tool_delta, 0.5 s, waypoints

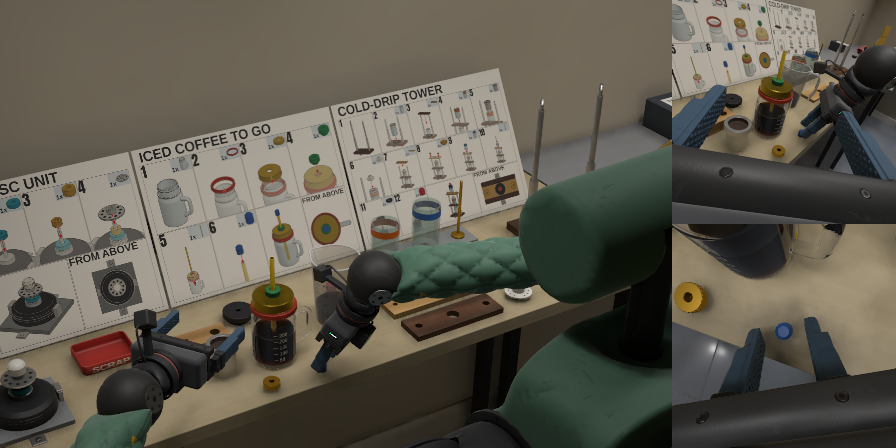R -12 1149 1550, -38 90 21, 48 0 88, 38. L -191 968 1378, 39 7 92, 92 0 -39, 100. Base. Camera 1979, 0 50 87, 100 -1 0

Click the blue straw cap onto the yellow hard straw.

R500501514500500500500 L500500500 B500500500
